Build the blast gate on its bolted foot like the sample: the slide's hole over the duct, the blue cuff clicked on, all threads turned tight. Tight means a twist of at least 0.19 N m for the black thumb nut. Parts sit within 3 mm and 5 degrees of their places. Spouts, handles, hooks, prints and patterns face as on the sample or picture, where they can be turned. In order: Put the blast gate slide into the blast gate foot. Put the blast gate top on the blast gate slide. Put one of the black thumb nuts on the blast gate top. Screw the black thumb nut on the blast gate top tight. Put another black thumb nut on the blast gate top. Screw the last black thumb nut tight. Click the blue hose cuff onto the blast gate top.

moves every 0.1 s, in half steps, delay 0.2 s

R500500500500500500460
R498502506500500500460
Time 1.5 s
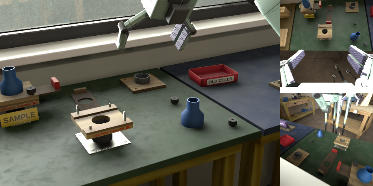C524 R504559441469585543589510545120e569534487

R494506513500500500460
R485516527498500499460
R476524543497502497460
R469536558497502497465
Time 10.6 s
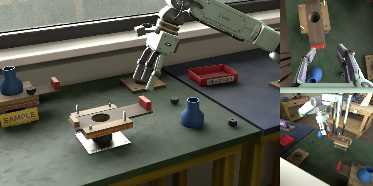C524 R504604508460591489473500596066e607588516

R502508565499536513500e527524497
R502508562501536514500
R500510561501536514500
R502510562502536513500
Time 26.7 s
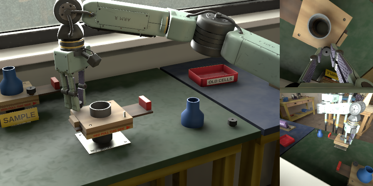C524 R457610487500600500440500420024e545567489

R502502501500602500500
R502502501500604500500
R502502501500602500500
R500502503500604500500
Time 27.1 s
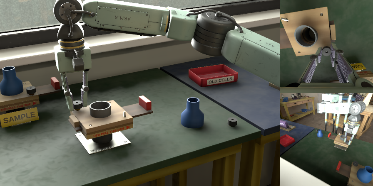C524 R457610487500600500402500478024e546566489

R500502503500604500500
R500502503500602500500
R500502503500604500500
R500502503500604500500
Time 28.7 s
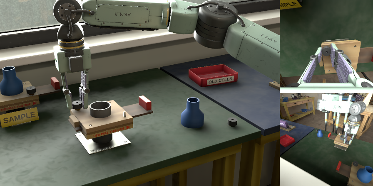C524 R456610487500600500597500526024e546561487

R503502503500602500500
R503502503500604500500
R503502503500600500500
R503502503500580500500
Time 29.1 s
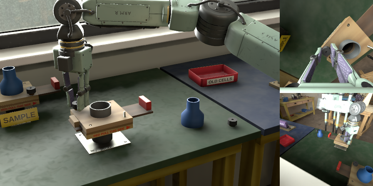C524 R457610487500600500587500450024e547559486

R503502503500550500500
R503502503500526500500
hold
hold
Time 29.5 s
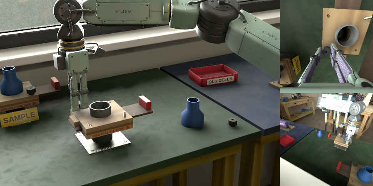C524 R457610487499600500546500411024e547557486

R502502501500490500510
R500502500500472500500
R500502500500438500500
R500502500500406500500
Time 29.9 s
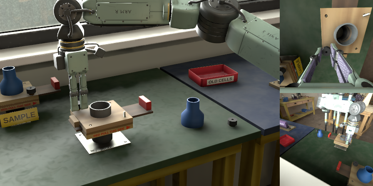C524 R457611487499600500545500410025e547557486

R500500500500394500500
R500498500500390500500
R500500500501390498500
R500502500500394500500
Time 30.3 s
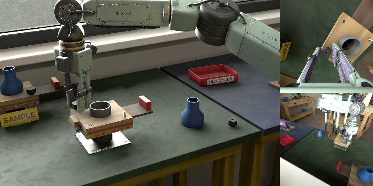C524 R457611487500600500588500453035e547559487

R498500499500390500500
R500498500500392500500
R501500498500392500500
R500502500500392500500
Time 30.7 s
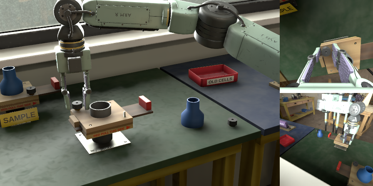C524 R457611487500600500594500533035e546561487

R500500500500392500500
R500500500500392500500
R500500500500394500500
R500500500500392500500
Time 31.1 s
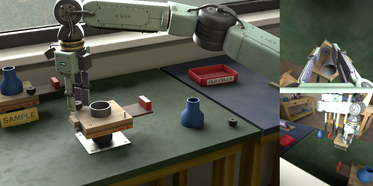C524 R457611487500600500538500592035e546563488

R500500500500392500500
R500500500500390500500
R500500500500392500500
R500500500500394500500
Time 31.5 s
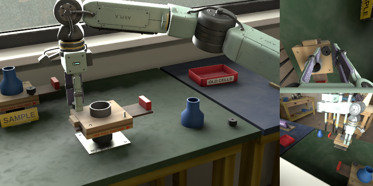C524 R457611487500600500458500591035e546565488

R500500500500392500500
R500500500500390500500
R500500500500390500500
R500500500500392500500
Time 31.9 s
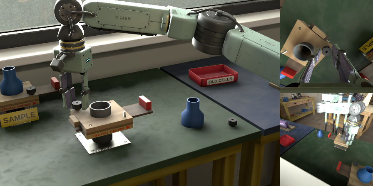C524 R457611487500600500405500531035e546566489

R500500500500394500500
R500500500500394500500
R500500500500392500500
R500500500500394500500
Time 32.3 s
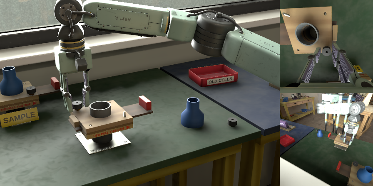C524 R457611487500600500413500451035e546567489

R500502500500418500500
R500502500500446500481
R500500500500486500500
R500500500500520500500
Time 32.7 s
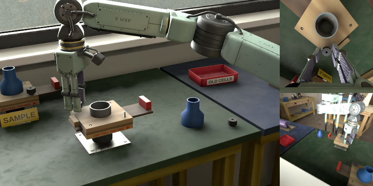C524 R457611487500600500469500405035e545568489

R500500500500560500500
R499500502500592500500
R499500502500608500500
R499500502500610500500
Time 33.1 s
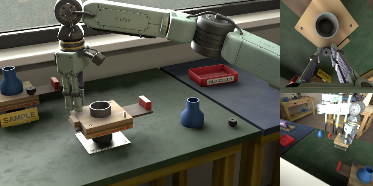C524 R457611487500600499457499410026e545568489

R500500503500610500500
R500500503501610498500
R500500503501610498500
R500500503500612500500
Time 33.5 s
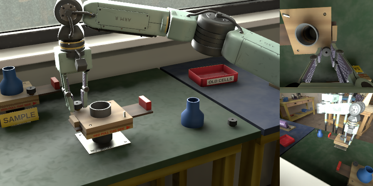C524 R457611487499600500405499470025e546567489

R500500503500612500500
R500500503501608498500
R502500504501610498500
R503500503500610500500
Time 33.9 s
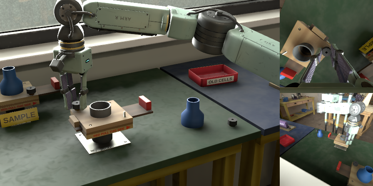C524 R456611487499600500414500550025e546566489

R503500503500610500500
R503500503498610499500
R503500503498610499500
R503500503498610499500
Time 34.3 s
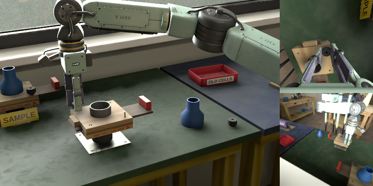C524 R456611487499600500479500598025e546564488

R504500501498608499500
R503500500498610499500
R503500500498610499500
R503500500500610500500
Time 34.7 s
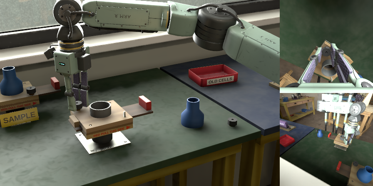C524 R456611487500600501558500581025e546562488

R503500500500610500500
R503500500500610500500
R503500500499610502500
R503500500499612502500
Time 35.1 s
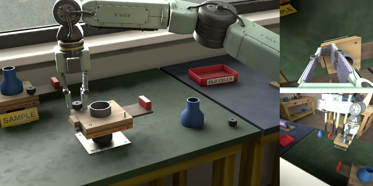C524 R456611487500600500599500512025e546560487

R501500498500608500500
R500500500500604500500
R500500500500580500500
R500500500500552500500
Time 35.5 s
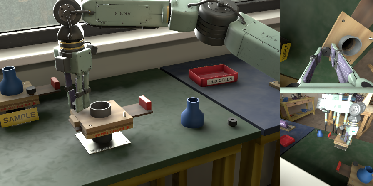C524 R457611487500600500575500434025e547558486

R500500500500526500500
hold
R500500500500502500500
hold
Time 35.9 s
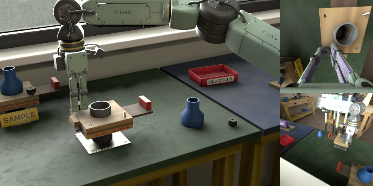C524 R457611487500600500540500408025e547557486

hold
R500500500500488500510
R500500500500470500509
R500500500500438500500
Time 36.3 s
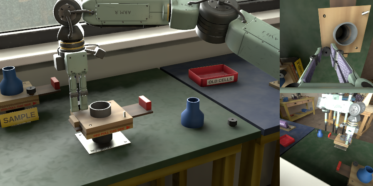C524 R457611487500600500540500408025e547557486

R500500500500408500500
R500500500500394500500
R500500500500392500500
R500500500500390500500
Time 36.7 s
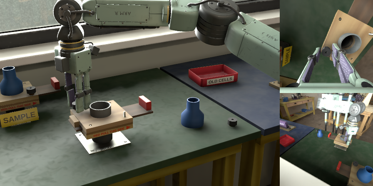C524 R457611487500600500581500442034e547558486

R500500500500392500500
R500500500500392500500
R500500500500390500500
R500500500500392500500
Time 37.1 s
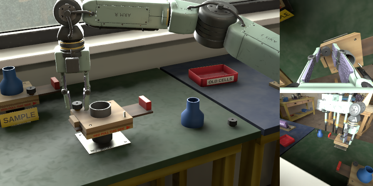C524 R457611487500600500598500520034e546561487

R500500500500392500500
R500500500500390500500
R500500500500392500500
R500500500500394500500
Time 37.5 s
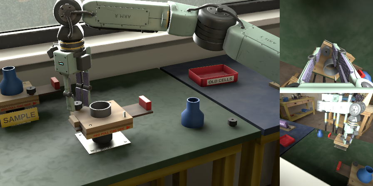C524 R457611487500600500550500586034e546563488

R500502500500392500500
R500500500500392500500
R500500500500390500500
R500500500500390500500
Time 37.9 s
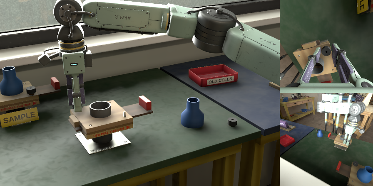C524 R457611487500600500471500596034e546564488

R500500500500390500500
R500500500500392500500
R500500500500392500500
R500500500500392500500
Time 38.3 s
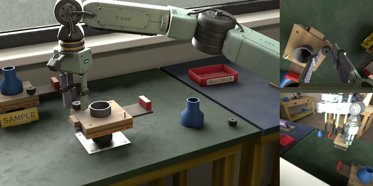C524 R457611487500600500410499543034e546566489

R500500500500392500500
R500500500500392500500
R500500500500392500500
R500500500500394500500
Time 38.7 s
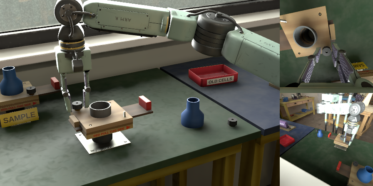C524 R457611487499600500407499462034e546567489

R500500500500396500500
R500500500501418498500
R500502500501450498482
R500500500500484500500
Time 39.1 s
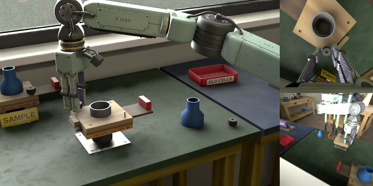C524 R457611487500600500461499408034e546568489

R500500500500518500500
R500500500500560500500
R499500502500594500500
R499500502502606501500
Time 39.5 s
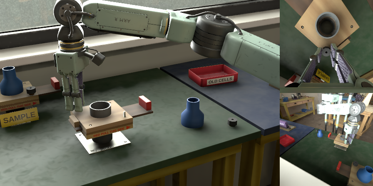C524 R457611487500600500462500407025e545568489

R500500503502610501500
R500500503500608500500
R500500503500610500500
R500500503500608500500
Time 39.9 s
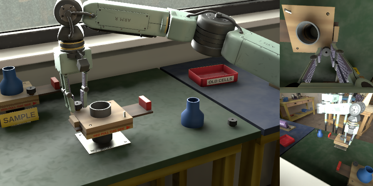C524 R457611487500600500407500462025e546567489

R500500503500610500500
R500500503500608500500
R502500501500610500500
R502500501500608500500
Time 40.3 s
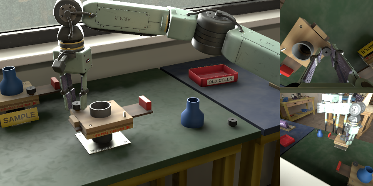C524 R456611487500600500410500543025e546566488

R503500503500608500500
R503500503500610500500
R502500501500608500500
R502500501500610500500
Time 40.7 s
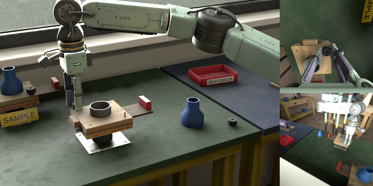C524 R456611487500600500470500595025e546565488

R502500501500608500500
R502500501500610500500
R503500500500608500500
R503500500500608500500
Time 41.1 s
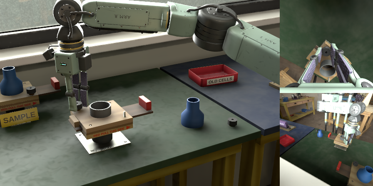C524 R456611487500600500550500586025e546563488

R503500500500610500500
R503500500500610500500
R503500500500608500500
R502500501500610500500
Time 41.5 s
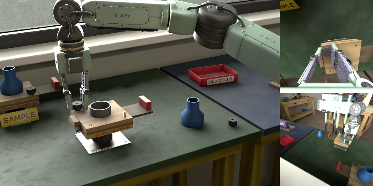C524 R457611487500600500598500521025e546561487

R500500500500608500500
R500500500500608500500
R500500500500604500500
R500500500500582500500
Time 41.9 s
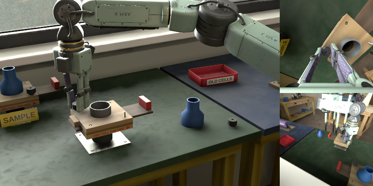C524 R457611487500600500582500443025e546559486

R500500500500554500500
R500500500500528500500
hold
hold
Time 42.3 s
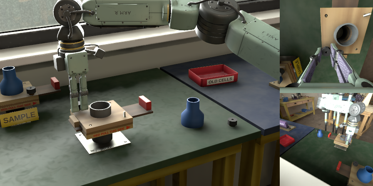C524 R457611487500600500541500409025e547557486

R500500500500488500510
R500500500500470500500
R500498500500438500500
R500500500500408500500
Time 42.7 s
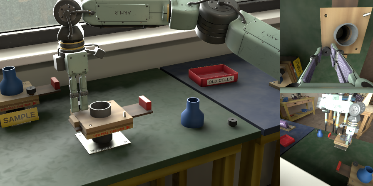C524 R457611487500600500545500411028e547557486

R500500500500394500500
R500500500500394500500
R500500500500394500500
R500500500500392500500
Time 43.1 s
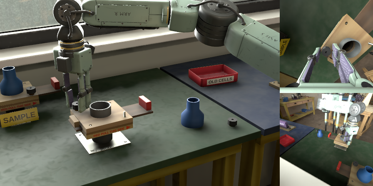C524 R457611487500600500592500461035e547559486

R500500500500390500500
R500500500500392500500
R500502500500392500500
R500500500500392500500
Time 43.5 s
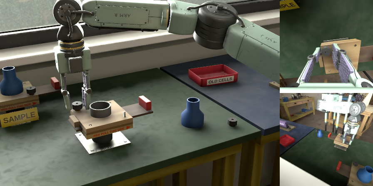C524 R457611487500600500591500541035e546561487

R500500500500392500500
R500500500500392500500
R500500500500392500500
R500500500500392500500
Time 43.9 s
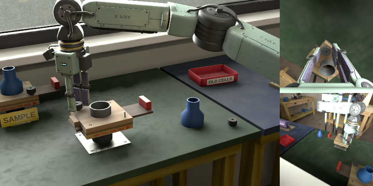C524 R457611487500600500531500595035e546563488

R500500500500392500500
R500500500500390500500
R500500500500392500500
R500500500500392500500
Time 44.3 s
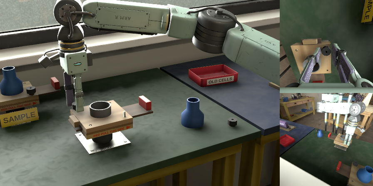C524 R457611487500600500451499587035e546565488

R500500500500392500500
R500500500500390500500
R500500500500390500500
R500500500500394500500
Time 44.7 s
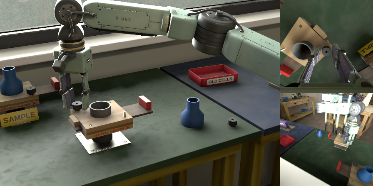C524 R457611487499600500403499523035e546566489

R500500500501390498500
R500500500501392498500
R500500500500392500500
R500500500500394500500
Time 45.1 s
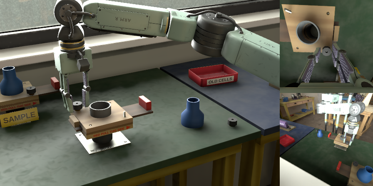C524 R457611487500600500417500445035e546567489

R500500500500418500500
R500502500500448500481
R500502500500486500500
R500500500500520500500
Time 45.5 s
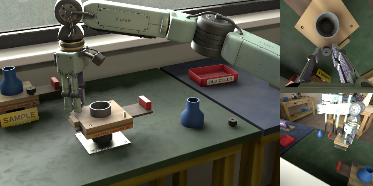C524 R457611487499600500471500404035e545568489

R500500500500558500500
R502498501500590500500
R502500501500604500500
R502500501500608500500
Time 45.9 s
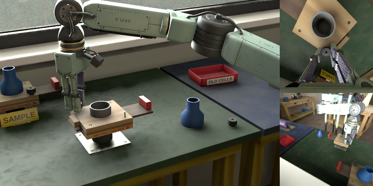C524 R457611487499600500448500415025e546568489

R502500501500608500500
R502500501500608500500
R502500501500608500500
R502500501500606500500
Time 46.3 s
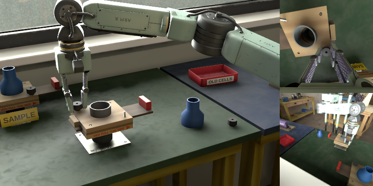C524 R457611487500600500402500480024e546567489

R502500501500608500500
R502500501500606500500
R502500501500606500500
R502500501500606500500
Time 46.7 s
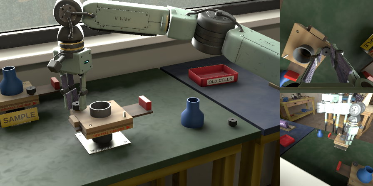C524 R457611487500600500418500558024e546566488

R502500501500608500500
R502500501500608500500
R502500501500606500500
R502500501500606500500
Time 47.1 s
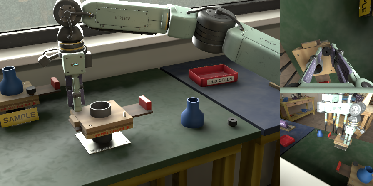C524 R456611487500600500485500599024e546564488

R502500501500608500500
R502500501500608500500
R502500501500606500500
R502500501500606500500
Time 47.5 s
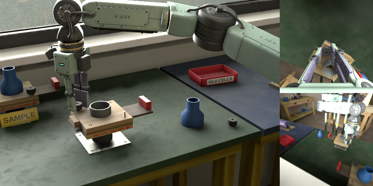C524 R456611487500600500562500578024e546563488

R502500501500606500500
R502500501500602500500
R502500501500580500500
R502500501500552500500
